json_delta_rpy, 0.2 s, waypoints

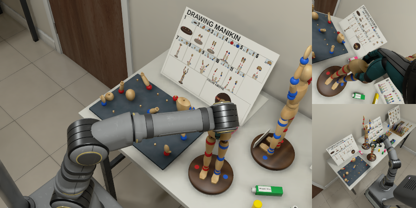R 466 -178 1056, 0 0 -100, 92 40 0, 33, tips 12 16 104, 19 62 105, 5 62 106. Base. Camera -96 -493 1885, 46 47 -76, 71 -70 -1

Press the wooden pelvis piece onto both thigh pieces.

{"arm": {"position": {"x": -0.4, "y": 0.2, "z": -6.3}, "rotation": {"roll": 0.2, "pitch": -0.1, "yaw": 0.1}, "grip": 0.23, "thumb": {"thumb_x": 1.6, "thumb_y": 26.8, "thumb_z": -8.8}, "index": {"index_x": -1.2, "index_y": -13.8, "index_z": -3.1}, "middle": {"middle_x": -0.2, "middle_y": -13.7, "middle_z": -4.4}}, "base": {"forward": 0.2, "left": 0.0, "turn_left": 0.0}}
